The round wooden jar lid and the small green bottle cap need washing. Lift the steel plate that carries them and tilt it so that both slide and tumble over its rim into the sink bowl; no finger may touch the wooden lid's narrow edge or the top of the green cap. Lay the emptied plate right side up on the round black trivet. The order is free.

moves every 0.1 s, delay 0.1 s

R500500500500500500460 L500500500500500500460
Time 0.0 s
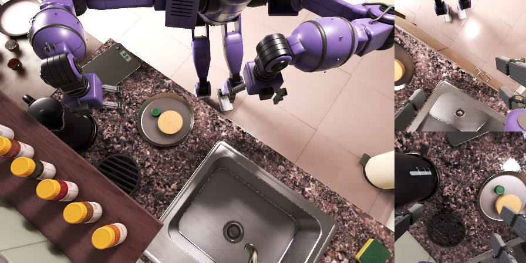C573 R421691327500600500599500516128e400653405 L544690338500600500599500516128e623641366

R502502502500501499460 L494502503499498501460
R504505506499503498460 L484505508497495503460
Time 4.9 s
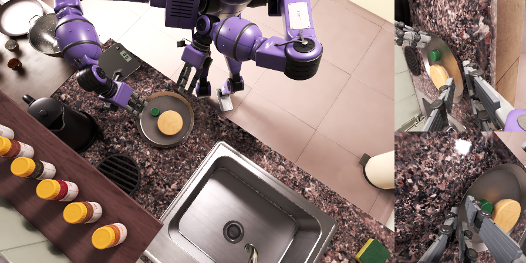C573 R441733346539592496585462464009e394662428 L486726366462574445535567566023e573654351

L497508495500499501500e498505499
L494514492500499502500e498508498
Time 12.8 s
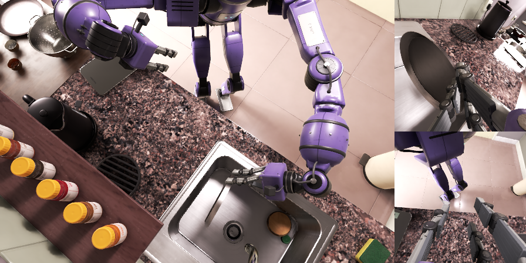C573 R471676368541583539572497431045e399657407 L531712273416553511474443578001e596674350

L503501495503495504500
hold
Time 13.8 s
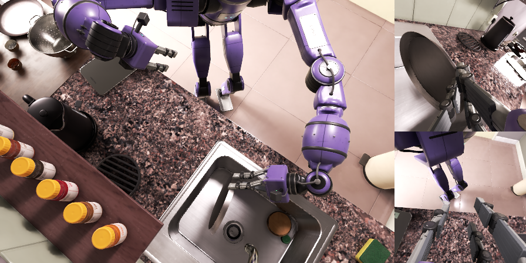C573 R471676368541583539572497431045e399657407 L532712270412547505471438573001e599677350

Le502510501
hold
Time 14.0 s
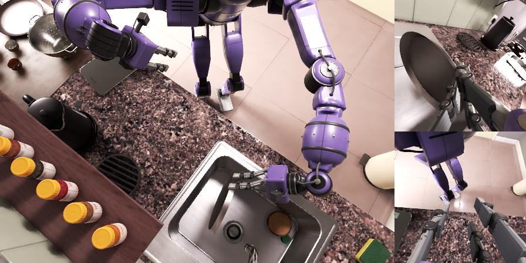C573 R471676368541583539572497431045e399656407 L532712270412547505471438573001e599678350

L497492504498502499500e503501500
L493479509497504496500e504488499
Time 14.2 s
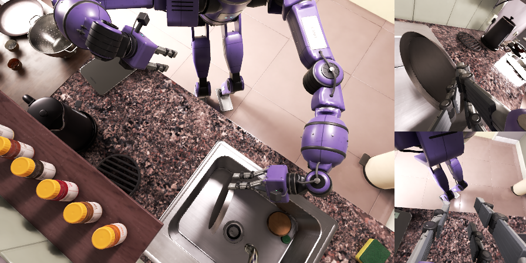C573 R471676368541583539572497431045e399657407 L532712271412548506471438573001e600681350

L486469513495507492500e496476498
L478464514493510489500e481467496
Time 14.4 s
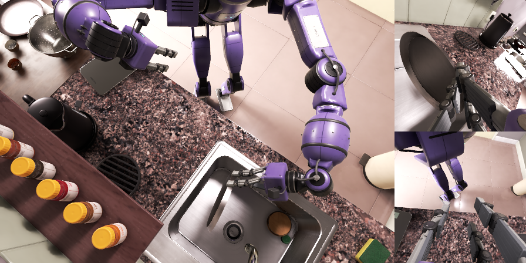C573 R471676368541583539572497431045e399656407 L530707273415552508471441575001e600678351

L472463515492512488500e470465495
L469467515492513488500
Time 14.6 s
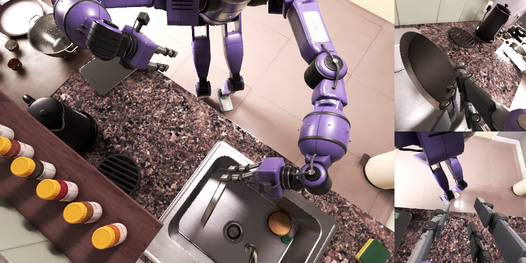C573 R471676368541583539572497431045e399656407 L524699276421560512473448581001e597671350

L467473516491512489500
L464482517490512489500
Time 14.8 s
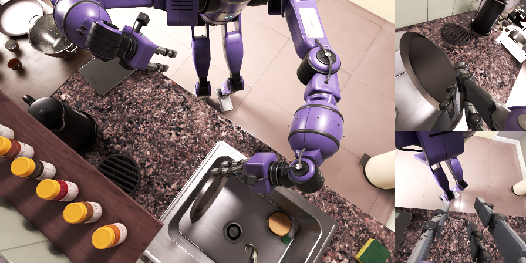C573 R471676368541583539572497431045e399656407 L517692279428568516476455586001e588664349

L463492518490513490500
L461501518490512491500
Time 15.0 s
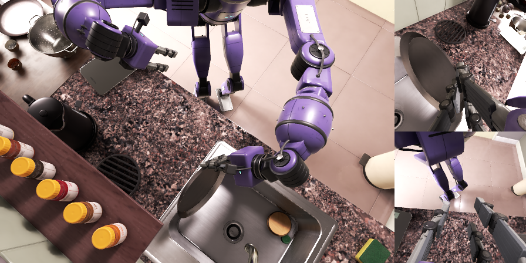C573 R471676368541583539572497431045e399656407 L509689283436575517481464591001e581658350

R500500500 L462507518489512491500
L464507517488512491500
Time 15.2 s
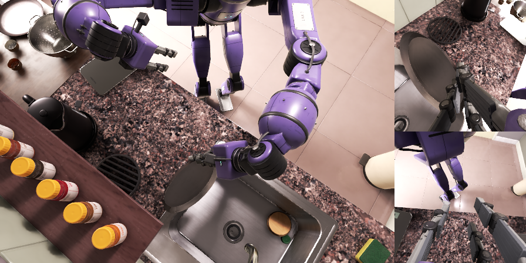C573 R471676368541583539572497431045e399656407 L500690287444581516487472595001e575656351

L466508517488512492500
L466510518488512492500
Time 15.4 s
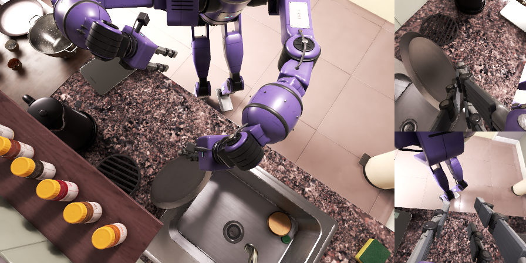C573 R471676368541583539572497431045e399656407 L493692291451586514495481598001e570654351

L468511517487512493500
L470512515487512494500
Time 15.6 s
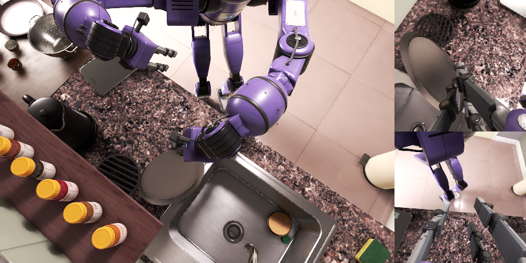C573 R471676368541583539572497431045e399656407 L485694295458590510503490599001e565652352

L472513514487512494500
L472514514486512495500
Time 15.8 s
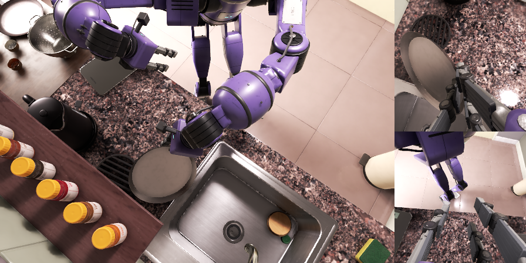C573 R471676368541583539572497431045e399656407 L479697298464593505512500599001e562651353

L473515512486512496500e486493505
Re500500501 L475516510486512496500e485494505
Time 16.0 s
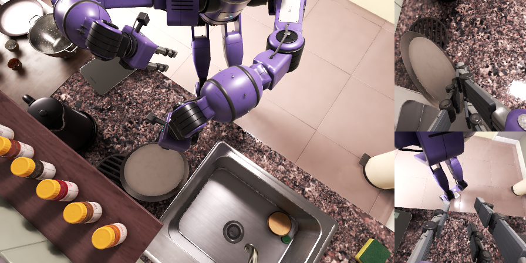C573 R471676368541583539572497431045e399656407 L472701301468595498522510597001e559650354

L476517508485512496500
L476515505485512498500
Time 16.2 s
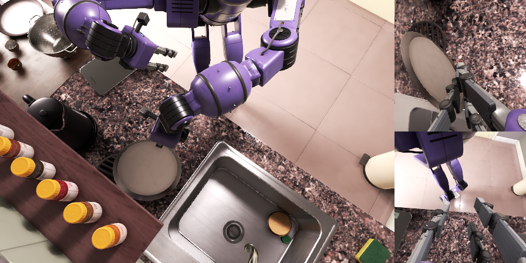C573 R471675368541583539572497431045e399657407 L467705303471595491531519593001e555650355

L479521504486512499500
L479520501485512499500
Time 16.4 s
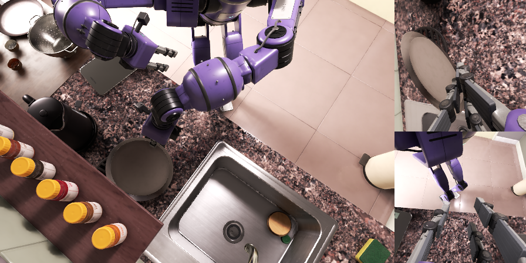C573 R471676368541583539572497431045e399656407 L462709304471594483540528587001e553649356

L479520497485512500500
L478520494487513501500
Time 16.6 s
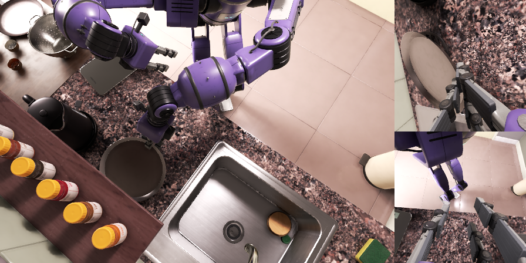C573 R471676368541583539572497431045e399656407 L457714304471592475549537579001e551650357

L480520489488514501500
L483521483489515501500
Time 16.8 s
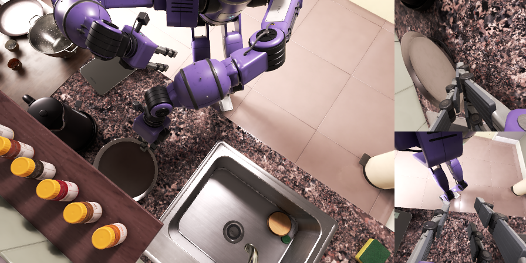C573 R471676368541583539572497431045e399656407 L452718303467590470556544570001e549653357

L486522483489513502500
L490524486488509504500
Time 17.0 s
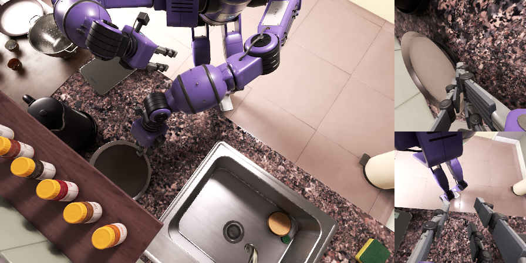C573 R471676368541583539572497431045e399656407 L448723299463587468564549559001e546657357

L493523491488505504500
L496521496490502503500
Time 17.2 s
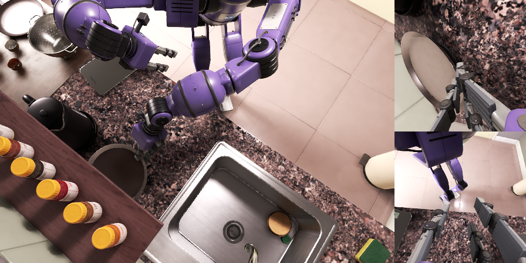C573 R471676368541583539572497431045e399656407 L446729296459583462566556551002e546661356

L497518499493500502500
L499513500496500502500
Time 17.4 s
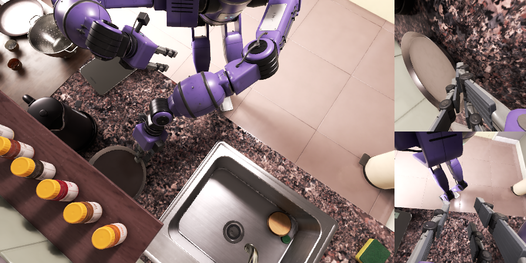C573 R471676368541583539572497431045e399656407 L445733296458580457565560546002e546663356

L500507500498500502500
hold
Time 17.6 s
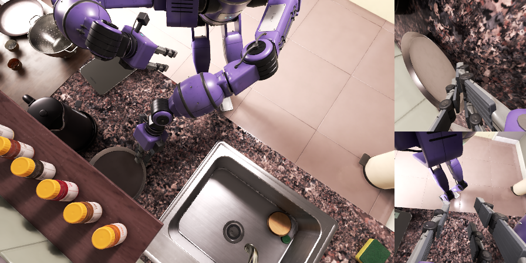C573 R471676368541583539572497431045e399656407 L445735296456578455565562545002e546663356

hold
hold
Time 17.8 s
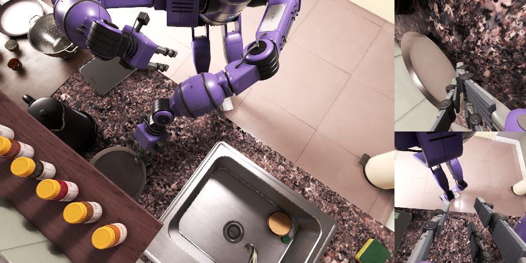C573 R471675368541583539572497431045e399656407 L445735296456578455564562544001e546663356

L500502499500500499517
hold
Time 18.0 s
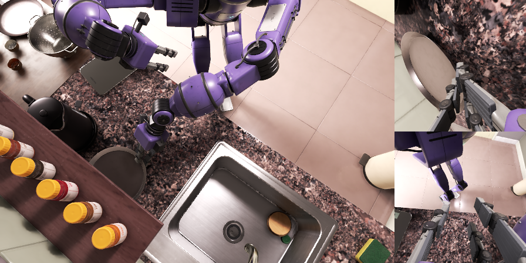C573 R471676368541583539572497431045e399656407 L445735296456578455564562544001e546663356

hold
hold
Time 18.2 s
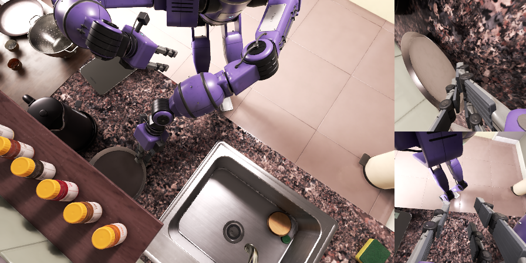C573 R471676368541583539572497431045e399656407 L445735296457578455565562545001e546664356

hold
hold
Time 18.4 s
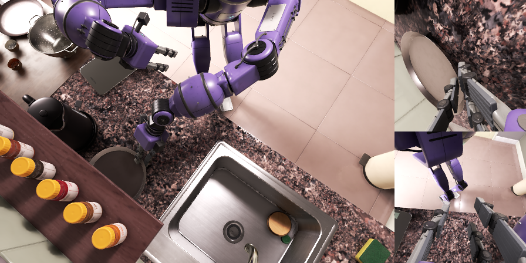C573 R471676368541583539572497431045e399656407 L445736296457578455565562545015e546664356

hold
L503494504e507497498
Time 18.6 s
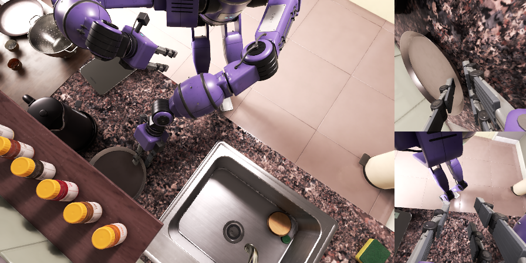C573 R471676368541583539572497431045e399656407 L445736296457578455565562544023e546664356

L507486508e513488497
L515475512
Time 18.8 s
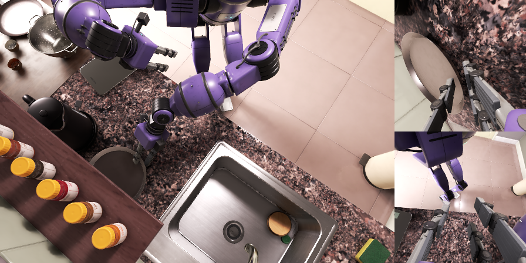C573 R471676368541583539572497431045e399656407 L446734297457578455565562544023e547663355

L522467518500500500532
L528465519
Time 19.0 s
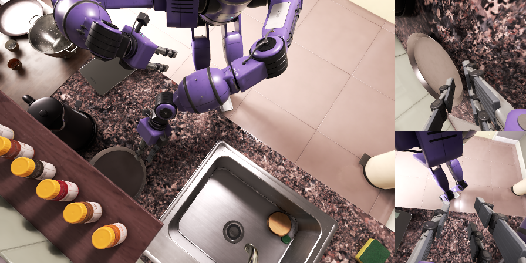C573 R471676368541583539572497431045e399656407 L449728300457578454565562544023e551658355

L530469517
L522480511
